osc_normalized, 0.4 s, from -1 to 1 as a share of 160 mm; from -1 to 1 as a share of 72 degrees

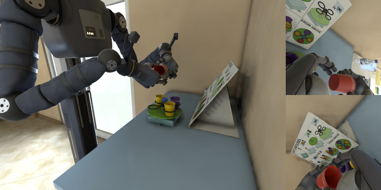R 425 35 257, 1 100 0, 76 -1 -65, 41, tips 15 19 124, 23 75 125, 6 75 125, -10 41 57, -22 41 51. L 425 85 259, -12 -98 -15, -77 0 64, 51, tips 15 -14 124, 24 -80 126, 6 -80 125, -10 -41 63, -22 -39 56. Base. Camera 634 -495 336, -46 83 -30, 88 47 -4

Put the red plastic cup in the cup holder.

[-0.032, -0.057, -0.049, -0.144, -0.046, 0.053, 0.46, 0.000, 0.000, 0.000, 0.000, 0.000, 0.000, 0.000, 0.000, 0.000, 0.002, 0.011, -0.005, 0.000, 0.000, 0.000, 0.088, 0.419, -0.057, 0.107, -0.018, -0.024, -0.37, 0.000, 0.035, 0.000, 0.000, -0.028, 0.000, 0.000, -0.029, 0.000, 0.000, 0.000, 0.000, -0.002, 0.001, 0.013, 0.000, 0.000, 0.000]
